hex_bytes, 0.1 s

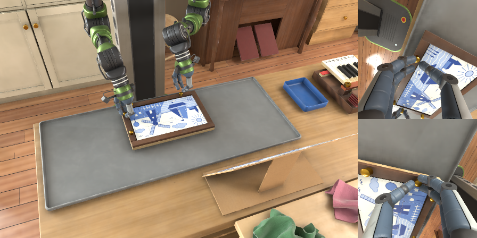R -178 890 849, -3 100 4, -64 -5 77, 6, tips 0 -13 144, 12 10 146, -12 10 146. L 49 864 982, -3 100 4, 64 5 -77, 6, tips 0 12 145, 12 -11 146, -12 -12 147. Base. Camera 1704, 3 73 68, 100 -4 0

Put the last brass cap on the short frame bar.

800800800800800800FFF8007D680D80081B80E80081D810800800800800800800F30800800800800800800800800800800800800
